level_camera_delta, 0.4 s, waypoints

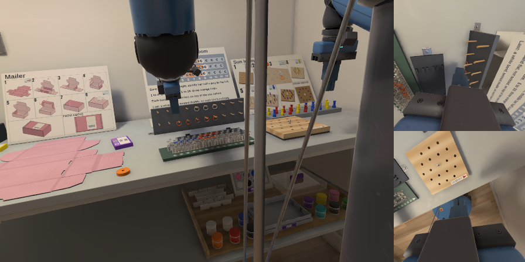R 374 87 649, 1 99 14, 100 0 -2, 2. L -90 146 779, -2 91 41, -12 -41 91, 0. Base. Camera 250, -2 28 96, 100 8 0

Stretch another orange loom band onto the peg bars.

R500500500500500500504 L493533520502483497514 B500500500
